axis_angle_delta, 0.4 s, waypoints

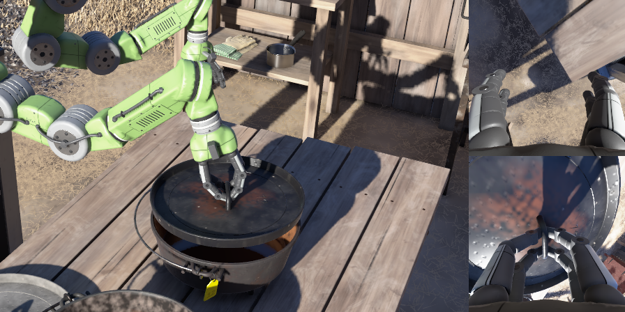R 704 -127 199, 34 8 -94, 83 45 33, 0, tips 18 -9 146, 18 1 144, -18 2 145, -18 -7 147. L 328 506 71, 4 1 -100, -57 -82 -3, 126, tips 18 74 147, 18 -74 147, -18 -74 147, -18 74 147. Camera 1205 -1366 1091, -32 79 -52, 91 40 5

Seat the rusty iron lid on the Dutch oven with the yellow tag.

right position: -0.4 0.0 -0.3; rotation: -0.05 -0.18 0.98 0.9; thumb: 0.0 2.8 -1.9; index: 0.0 -3.4 -2.8; middle: 0.0 -3.6 -2.9; ring: 0.0 4.1 -3.2
left position: -0.2 0.0 0.0; rotation: 0.04 -1.00 0.02 0.2
